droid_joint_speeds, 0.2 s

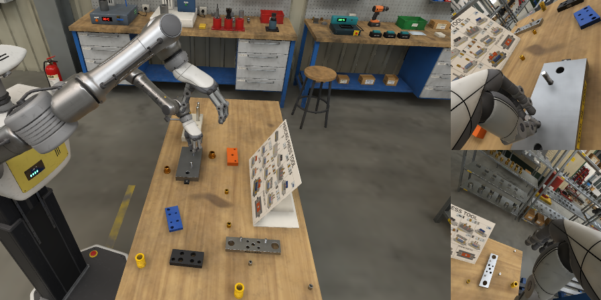R joints 121 23 -68 50 -100 92 -127, 659 130 573, 0 0 -100, 100 0 0, 104, tips 9 -10 133, 25 112 135, 7 113 135, -11 113 131. L joints -21 86 -6 114 88 -30 -18, 450 541 66, 2 -1 -100, -87 50 -3, 10, tips 16 -37 134, 26 -62 135, 7 -63 135, -11 -46 60. Torso joints 834. Base. Camera 918 -565 1031, -20 75 -63, 96 29 3

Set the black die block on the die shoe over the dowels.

[0.00, 0.00, 0.00, 0.00, 0.00, 0.00, 0.00, 0.00, 0.000, 0.000, 0.000, 0.000, 0.000, 0.000, 0.000, 0.000, 0.000, 0.000, 0.000, 0.000, 0.00, 0.00, 0.00, 0.00, 0.00, 0.00, 0.00, 0.74, -0.006, 0.031, 0.000, -0.005, -0.039, -0.004, 0.000, -0.034, 0.000, 0.000, 0.011, 0.033, 0.000, 0.000, 0.000, 0.00]
